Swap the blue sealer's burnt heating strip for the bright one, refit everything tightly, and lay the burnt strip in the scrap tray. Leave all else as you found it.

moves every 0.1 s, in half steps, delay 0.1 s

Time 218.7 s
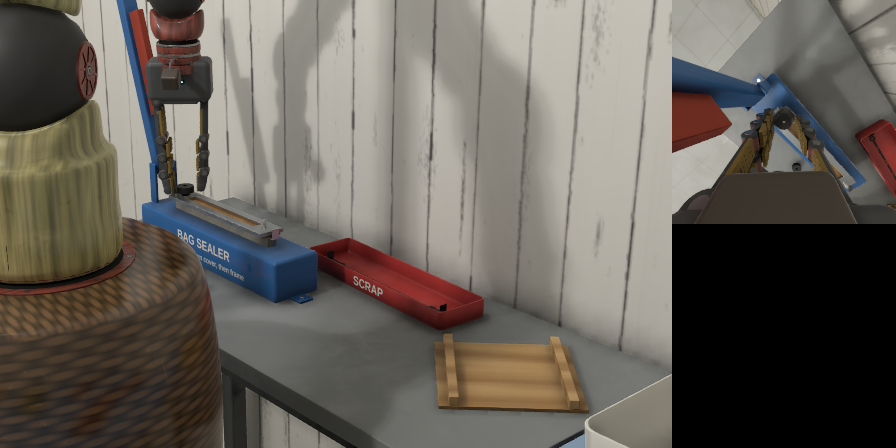C519 R444616639500600500598500520034e435470566

R498496496500398500500
R500496498500398500500
R500496498500424500500
R500496498500462500500
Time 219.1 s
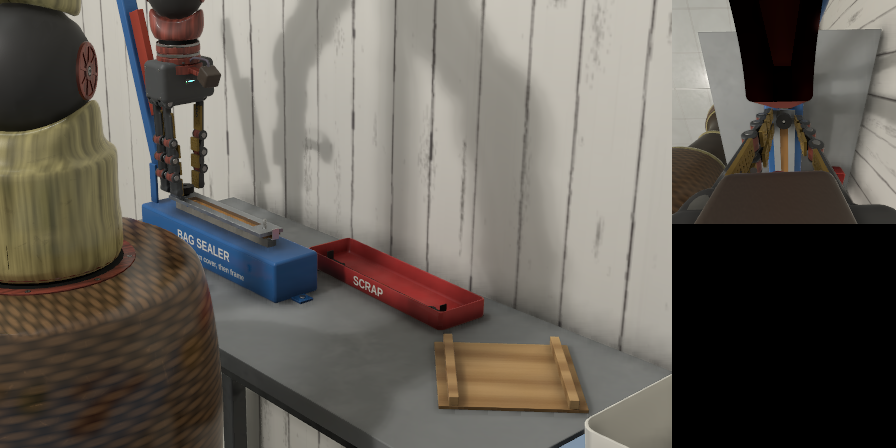C519 R444616639500600500568500573034e435470566

hold
R500498498500500500483
hold
hold
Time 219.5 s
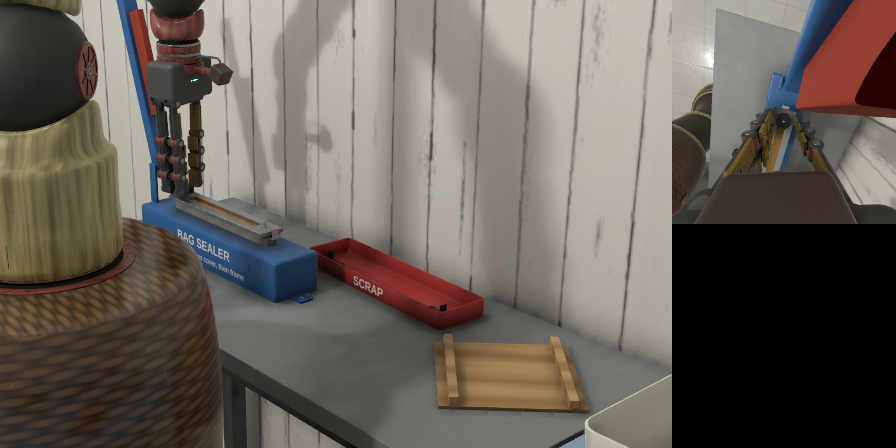C519 R444616639500600500555500584034e435470566

R498496496
hold
hold
hold
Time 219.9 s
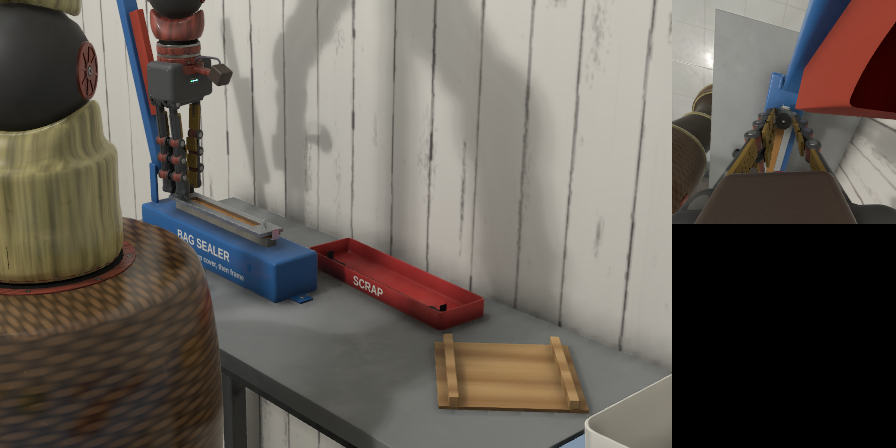C519 R444616639500600500555500583025e435470566

hold
hold
R500496498500500500490
hold
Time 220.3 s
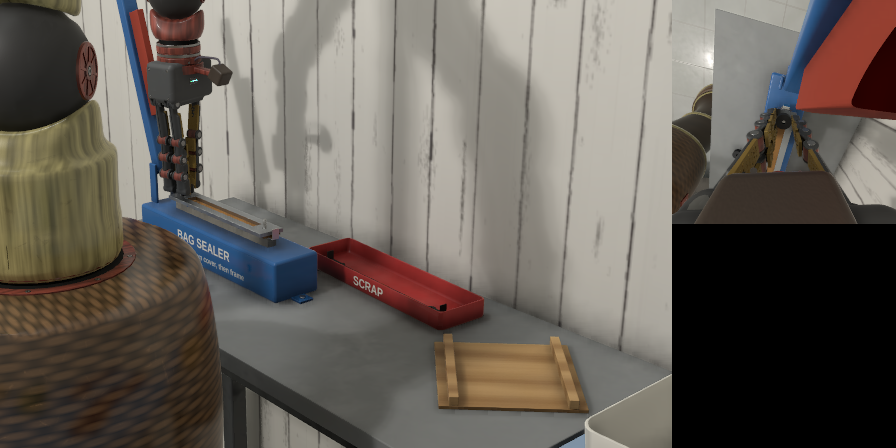C519 R444616639500600500555500583024e435470566

hold
hold
hold
hold
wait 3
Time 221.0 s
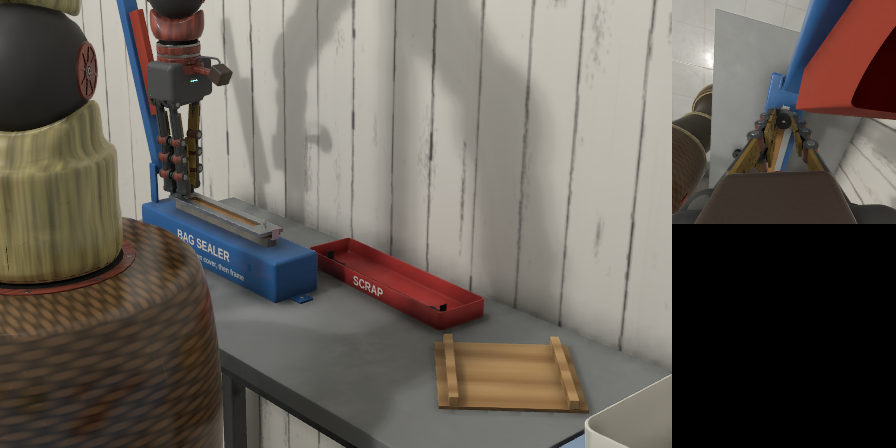C519 R444616639500600500555500583024e435470566

R500496498500538500500
R500496498500578500500
R500496498500600500500
R500496498500602500500
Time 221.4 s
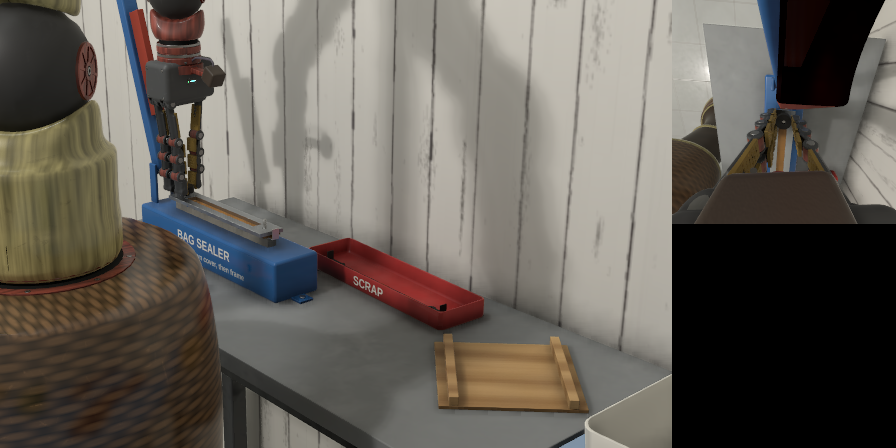C519 R444616639500600500580500560023e435471566

R500496498500600500500
R500496498502600500500
R498496498502602500500
R498496498500602500500
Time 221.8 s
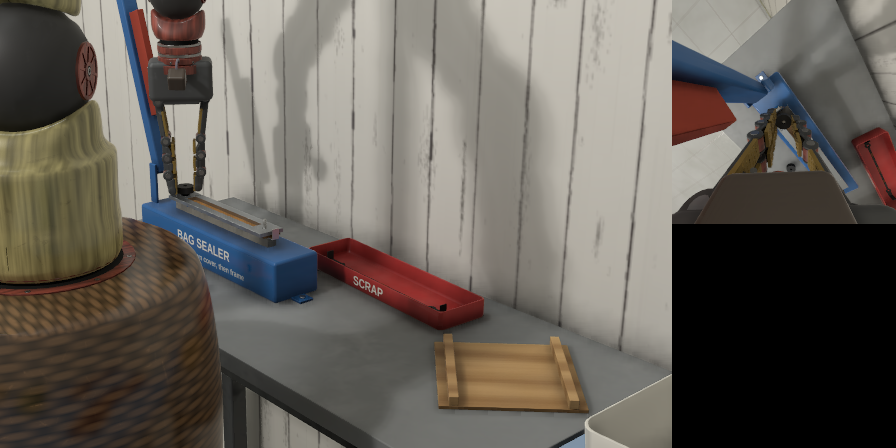C519 R444616639500600500600500503023e435471566

R498496498500600498500
R498496498500600498500
R498496498502602498500
R498496500500602498500
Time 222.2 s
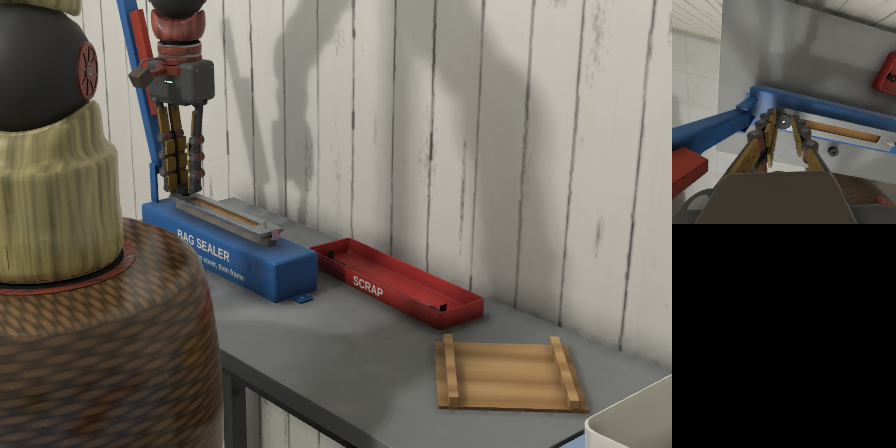C519 R444616638500600500578500437023e435471566

R500496500500600498500
R500496500500594500500
R500494500500562500500
R500494500500526498500
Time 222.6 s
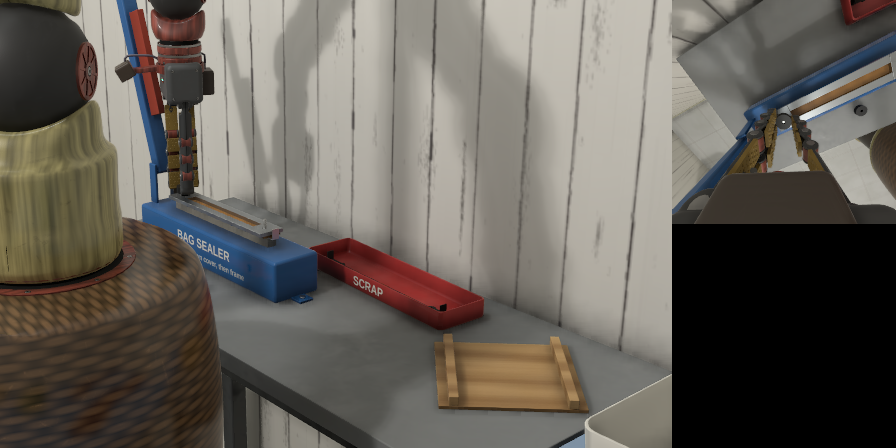C519 R444616638500600500519500402023e435471566

hold
hold
hold
R500494500502500500510
hold
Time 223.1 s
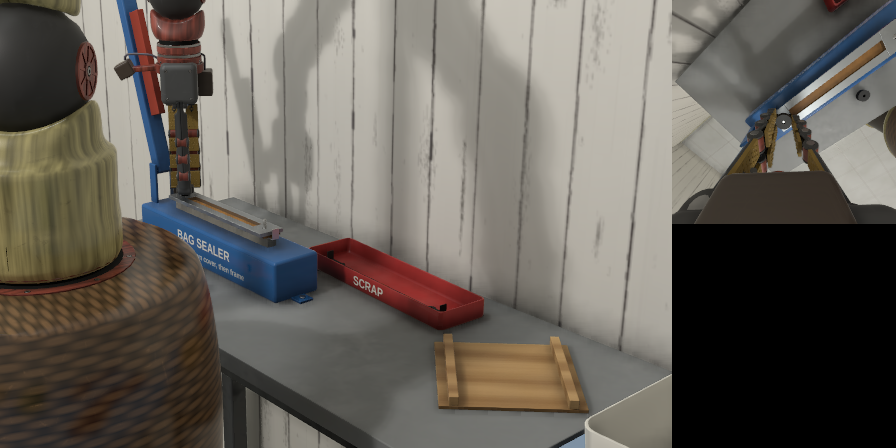C519 R444616638500600500508500400023e435471566

hold
hold
R498496498500498500500
hold
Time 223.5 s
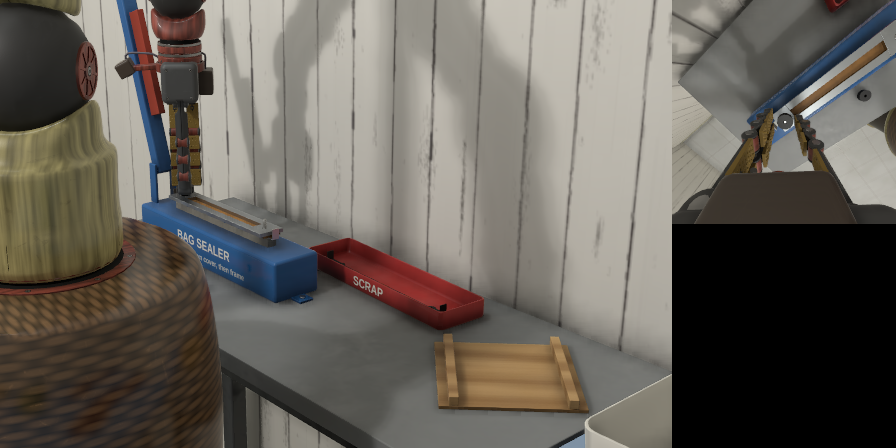C519 R444616639500600500507500400033e435470566

R498498496500478500500
R500496496500442500500
R500496496500412500500
R500496496500400500500
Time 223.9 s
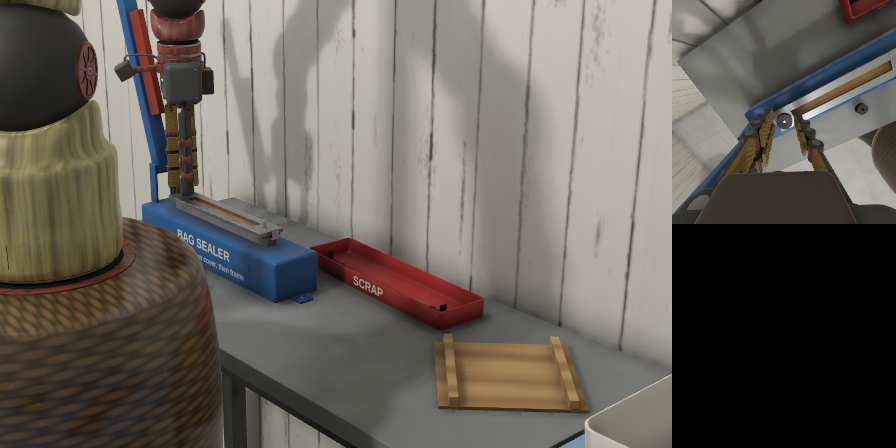C519 R444616639500600500533500405034e435470566

R500498496500398500500
R500496498500398500500
R500496498500400500500
R498496498500400500500
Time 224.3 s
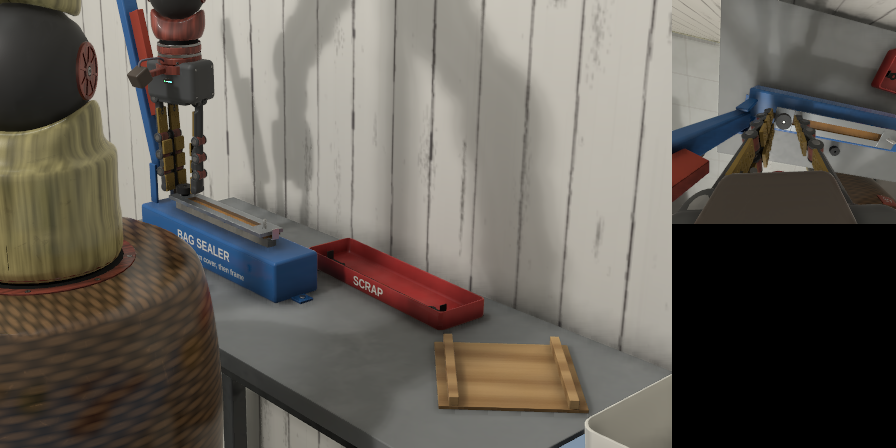C519 R444616639500600500586500450033e435470566

R498498496500398500500
R498496498500398500500
R500496498500400500500
R500496498500400500500
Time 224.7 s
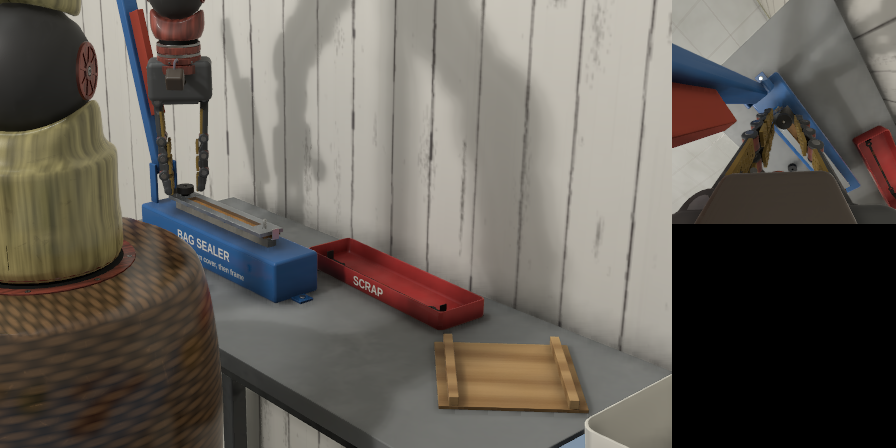C519 R444616639500600500596500526033e435470566

R500496496500398500500
R500496496500398500500
R500496498500420500500
R500496498500458500500
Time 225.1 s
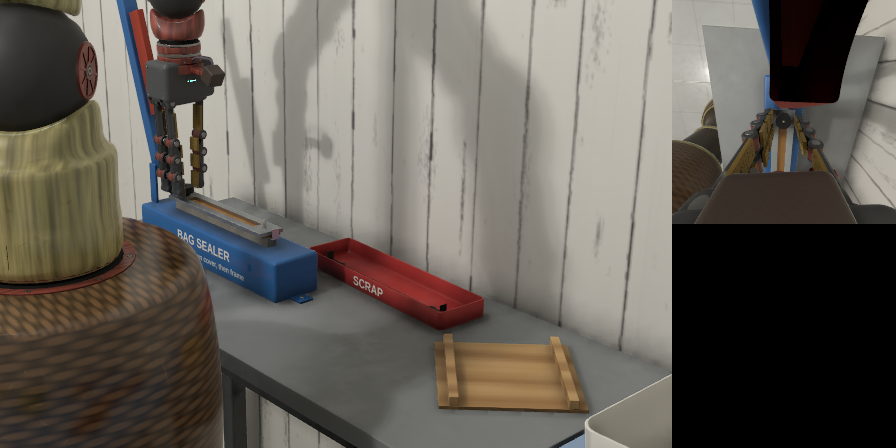C519 R444616639500600500559500580034e435470566

hold
hold
R498498496500502500483
hold
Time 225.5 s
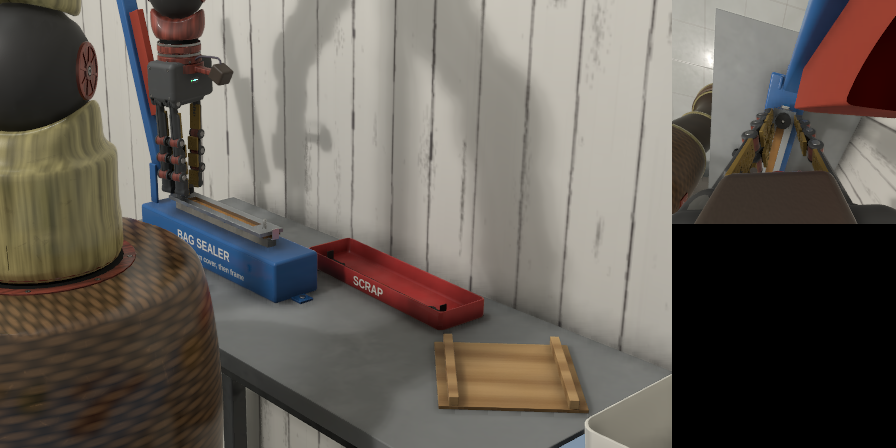C519 R444616639500600500555500584034e435470566

hold
hold
hold
hold
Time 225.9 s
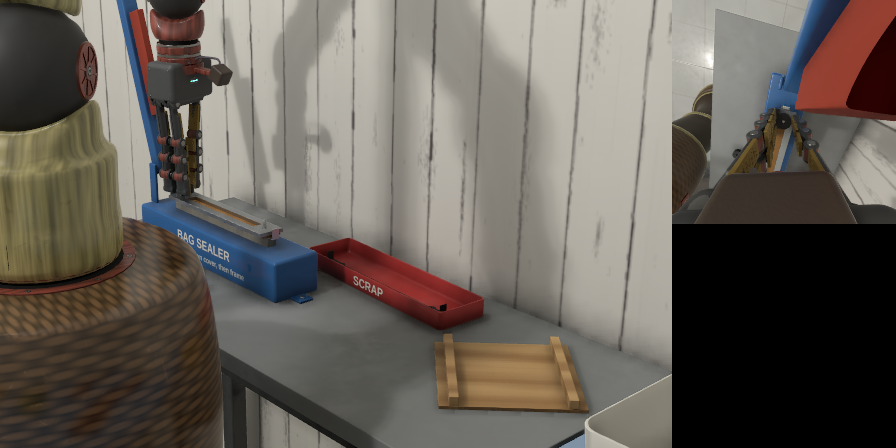C519 R444616639500600500555500583024e435470566

hold
hold
R500496498500500500490
hold
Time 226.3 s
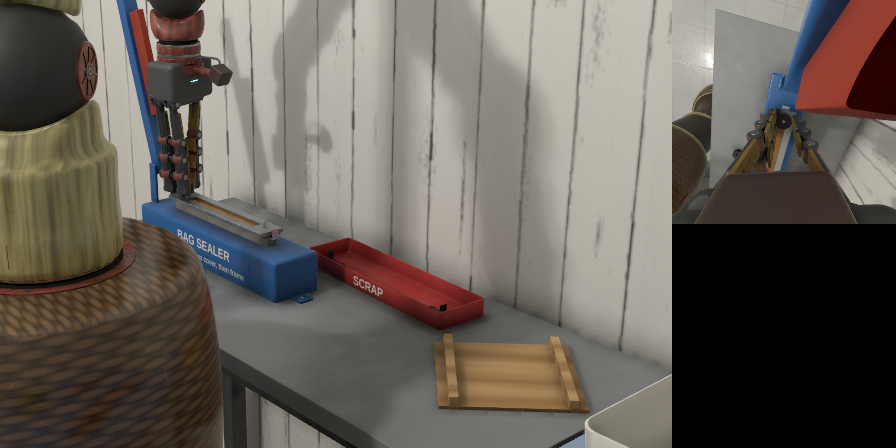C519 R444616639500600500556500583024e435470566

hold
hold
hold
hold
hold
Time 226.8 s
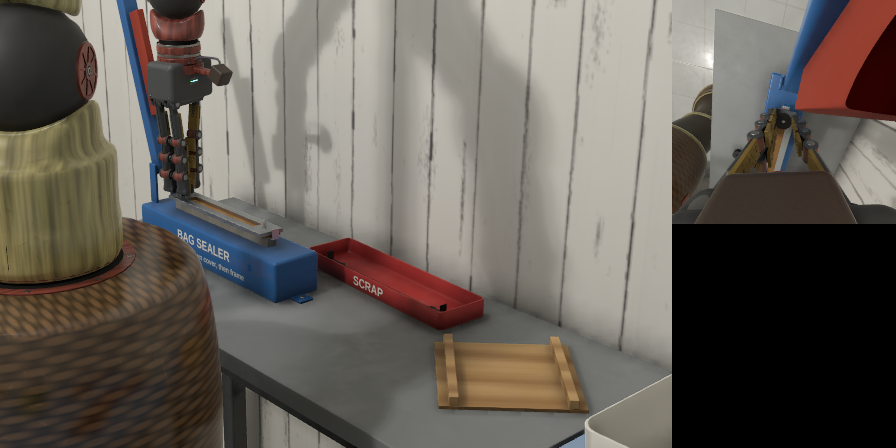C519 R444616639500600500556500583023e435471566

R500496498500538500500
R500496498500578500500
R500496498502600500500
R500496498502596500500
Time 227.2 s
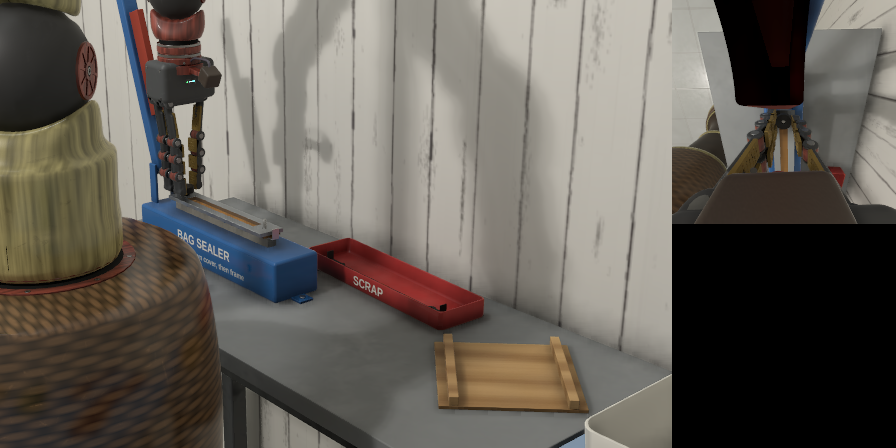C519 R444616639500600500580500560023e435471567

R498496498500576500500
R498496498500552500500
R500496498500496500500
hold
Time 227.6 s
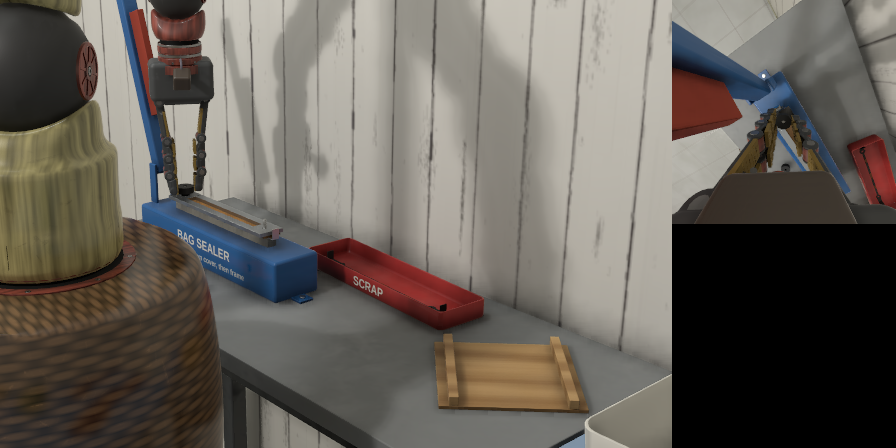C519 R444616639500600500598500522023e435471567

hold
hold
hold
R500496498502536500500
R500496498502570500500
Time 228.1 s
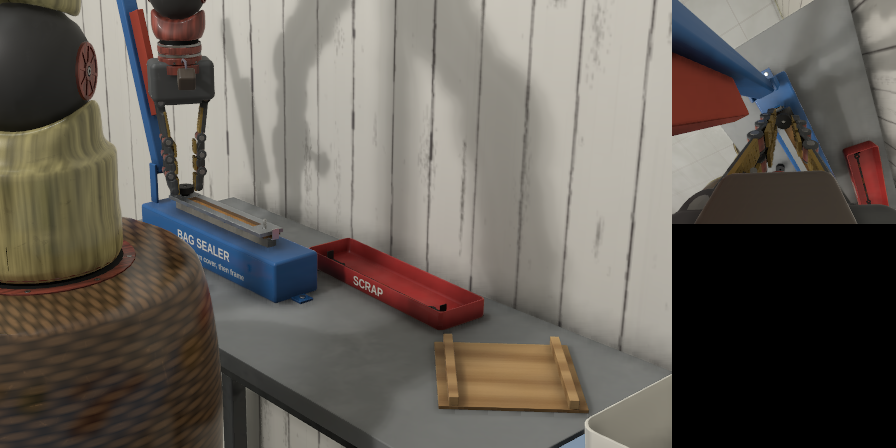C519 R444616639500600500596500527023e435471566

R500496498502560500500
hold
hold
R498496498500504500500
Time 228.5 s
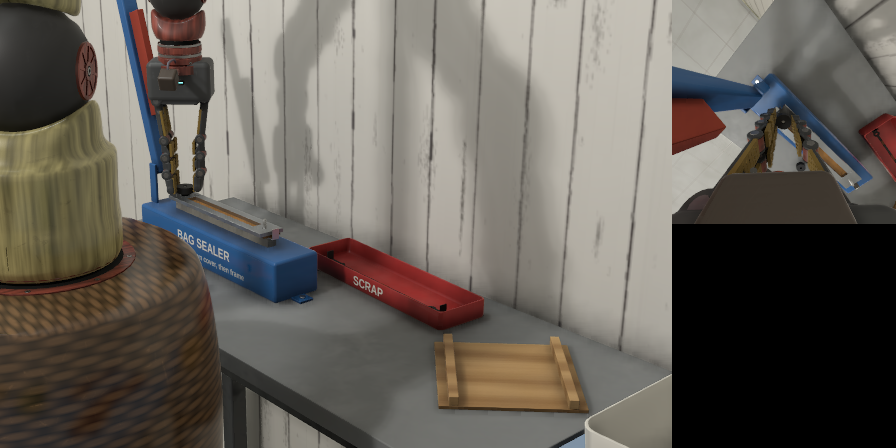C519 R444616639500600500600500496023e435471566

hold
hold
hold
R500496498502502500513
hold
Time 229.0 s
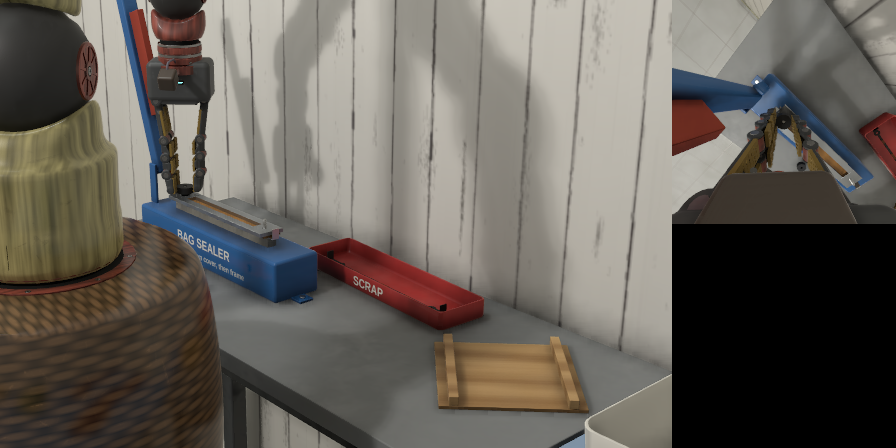C519 R444616639500600500600500495023e435471566

hold
hold
hold
hold
